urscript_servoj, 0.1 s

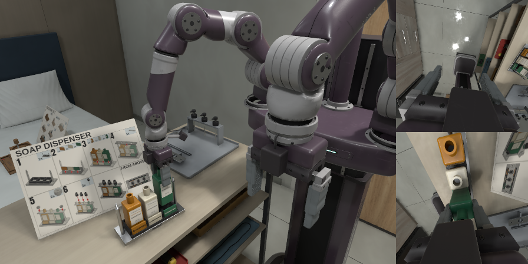R joints 24 35 32 95 0 18 -19, 397 -339 154, 0 0 -100, -9 -100 0, 48. L joints -9 24 4 97 0 55 9, 467 122 384, 0 0 -100, 0 -100 0, 94. Torso joints 841. Base. Camera 795 290 692, -60 -66 -45, -73 69 -4
servoj([0.4215, 0.6057, 0.5632, 1.6555, 0.0069, 0.3172, -0.3397]) # right
rq_move(125) # right
servoj([-0.1605, 0.4188, 0.0612, 1.6991, -0.0002, 0.9627, 0.1606]) # left
rq_move(0) # left
set_torso([0.841])
set_base([0.000, 0.000, 0.0000])

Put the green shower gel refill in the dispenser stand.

servoj([0.4219, 0.6128, 0.5653, 1.6513, 0.0069, 0.3123, -0.3401]) # right
rq_move(153) # right
set_base([0.000, 0.000, 0.0002])
